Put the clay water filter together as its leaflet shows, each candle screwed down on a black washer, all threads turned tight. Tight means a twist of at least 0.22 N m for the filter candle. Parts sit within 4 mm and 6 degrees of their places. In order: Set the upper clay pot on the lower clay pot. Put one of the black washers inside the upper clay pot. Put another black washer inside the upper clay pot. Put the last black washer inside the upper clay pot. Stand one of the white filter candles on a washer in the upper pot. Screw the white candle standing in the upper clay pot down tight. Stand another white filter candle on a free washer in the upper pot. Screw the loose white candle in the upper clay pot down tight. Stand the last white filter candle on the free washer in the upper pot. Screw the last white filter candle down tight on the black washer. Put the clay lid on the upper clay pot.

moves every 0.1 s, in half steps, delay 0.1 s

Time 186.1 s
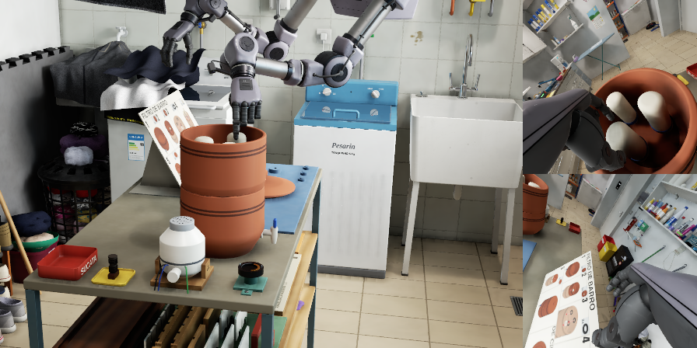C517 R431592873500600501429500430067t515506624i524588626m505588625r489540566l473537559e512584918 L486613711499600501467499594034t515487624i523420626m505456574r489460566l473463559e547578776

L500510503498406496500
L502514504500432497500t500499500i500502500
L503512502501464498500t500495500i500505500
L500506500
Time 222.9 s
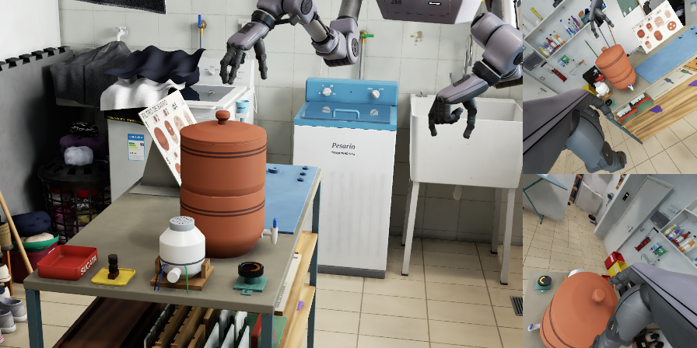C517 R491577712497600501423499436096t515488623i526605624m505606625r489540566l473538560e557568780 L607596649500600500599500486036t516489624i524419626m505457574r489460566l473462559e657569715

hold
hold
hold
hold
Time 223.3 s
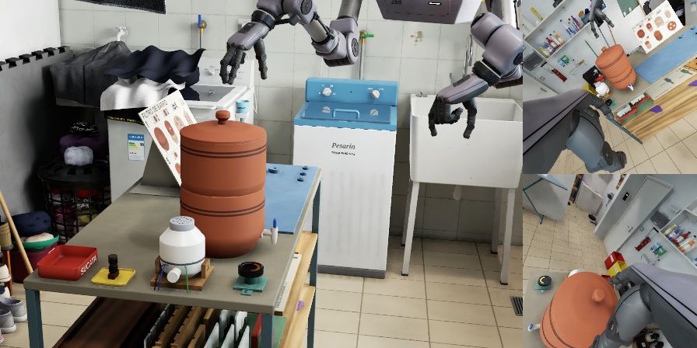C517 R491577712497600501423499436096t515488623i526605624m505606625r489540566l473538560e557568780 L607596649500600500599500486036t516489624i524419626m505457574r489460566l473462559e657569715

done
